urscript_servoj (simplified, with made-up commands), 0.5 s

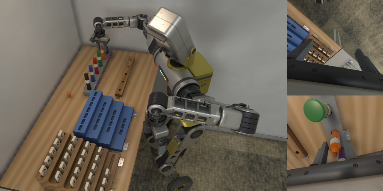R joints 119 99 -116 88 -94 92 -65, 310 -589 116, 0 0 -100, 81 -58 0, 37. L joints 12 126 15 113 134 -98 28, 290 342 361, 0 0 -100, 0 100 0, 110. Torso joints 432. Base. Camera 498 795 1159, -22 -63 -74, -94 33 0
right: servoj([2.0735, 1.7214, -2.0271, 1.5283, -1.6423, 1.6118, -1.1277])
right: rq_move(170)
left: servoj([0.2051, 2.1917, 0.2641, 1.9773, 2.3328, -1.7166, 0.4857])
left: rq_move(0)
set_torso([0.432])
set_base([0.000, 0.000, 0.0000])

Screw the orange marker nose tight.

right: servoj([2.0754, 1.7216, -2.0280, 1.5295, -1.6450, 1.6127, -1.9950])
right: rq_move(209)
